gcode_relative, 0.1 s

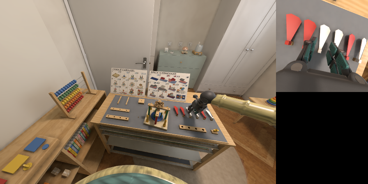R 779 -281 82, 32 4 -95, 12 -99 0, 42. Base. Camera 133 24 701, 76 22 -61, 28 -96 0

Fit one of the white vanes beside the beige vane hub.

G91 G1 X0.0 Y0.2 Z-4.4 A0.2 B0.3 C0.0 S24.7
